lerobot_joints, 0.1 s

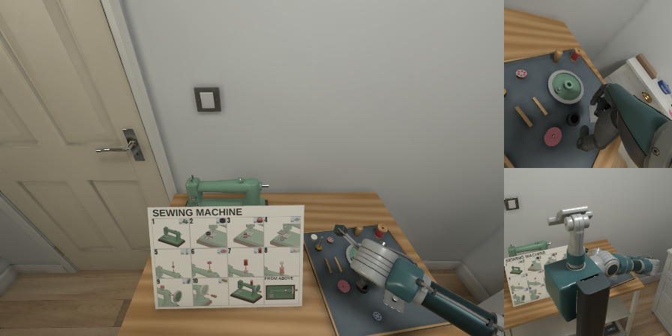R joints -6 66 -18 123 23 -97 108, 373 -389 76, -1 1 -100, 33 -95 -1, 29, tips 16 16 107, 16 77 108, 6 44 75, -10 40 67, -22 39 60. Torso joints 718. Base. Head -8 37. Camera 137 -17 693, 79 -11 -61, -14 -99 0
{"j1.pos": -6.1, "j2.pos": 66.2, "j3.pos": -17.6, "j4.pos": 123.5, "j5.pos": 22.5, "j6.pos": -97.0, "j7.pos": 107.8, "grip.pos": 30, "thumb_x.pos": 15.8, "thumb_y.pos": 16.3, "thumb_z.pos": 107.2, "index_x.pos": 16.2, "index_y.pos": 77.3, "index_z.pos": 107.6, "middle_x.pos": 6.2, "middle_y.pos": 43.7, "middle_z.pos": 74.6, "ring_x.pos": -10.1, "ring_y.pos": 40.1, "ring_z.pos": 66.6, "little_x.pos": -21.7, "little_y.pos": 39.1, "little_z.pos": 60.0, "t1.pos": 717.5, "forward.pos": 0.0, "left.pos": 0.0, "turn_left.pos": 0.0, "pan.pos": -8.2, "tilt.pos": 37.5}

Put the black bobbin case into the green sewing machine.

{"j1.pos": -6.2, "j2.pos": 63.7, "j3.pos": -19.7, "j4.pos": 121.0, "j5.pos": 19.0, "j6.pos": -95.6, "j7.pos": 108.4, "grip.pos": 31, "thumb_x.pos": 16.1, "thumb_y.pos": 16.0, "thumb_z.pos": 107.2, "index_x.pos": 16.1, "index_y.pos": 77.5, "index_z.pos": 107.7, "middle_x.pos": 6.9, "middle_y.pos": 43.7, "middle_z.pos": 74.2, "ring_x.pos": -10.2, "ring_y.pos": 40.1, "ring_z.pos": 66.3, "little_x.pos": -21.2, "little_y.pos": 38.9, "little_z.pos": 59.3, "t1.pos": 717.5, "forward.pos": 0.0, "left.pos": 0.0, "turn_left.pos": 0.0, "pan.pos": -8.2, "tilt.pos": 37.5}
